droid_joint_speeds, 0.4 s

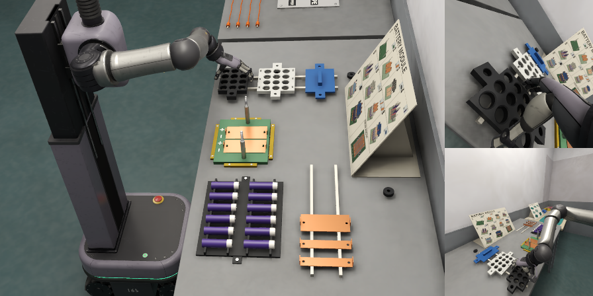R joints 100 1 67 101 -122 -75 110, 443 142 27, 0 0 -100, 100 0 0, 81, tips 12 -21 97, 17 100 98, 3 101 99, -11 101 95. Torso joints 758. Base. Camera 688 -1571 1263, -14 73 -67, 99 10 -9

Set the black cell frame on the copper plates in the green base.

[-0.01, -0.01, -0.01, -0.01, -0.01, 0.01, 0.00, 0.00, 0.000, 0.007, 0.004, 0.000, -0.006, 0.004, 0.000, -0.006, 0.005, 0.000, -0.007, 0.004, 0.000, 0.000, 0.000, 0.000]
